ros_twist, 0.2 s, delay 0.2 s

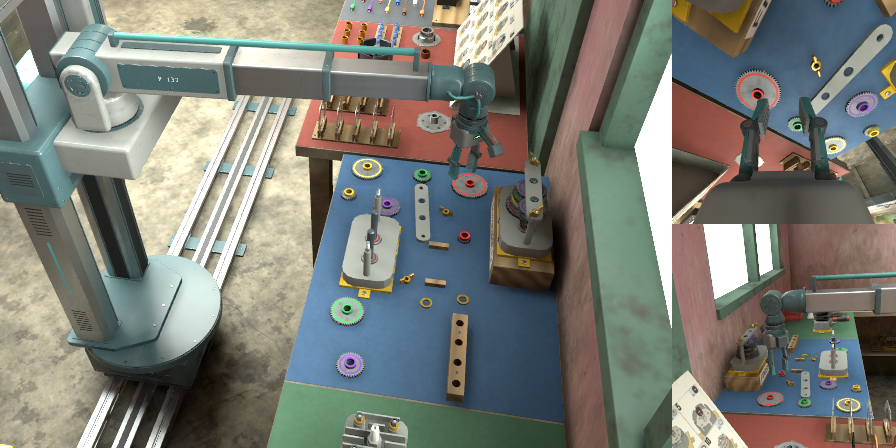R 874 41 97, -1 0 -100, -77 -64 1, 39. Camera 788 -1183 1134, -12 69 -72, 99 17 0

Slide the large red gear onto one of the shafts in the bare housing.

twist: {linear: {x: 0.020, y: 0.028, z: -0.055}, angular: {x: 0.00, y: 0.00, z: 0.00}}
gripper: {position: 0.039}
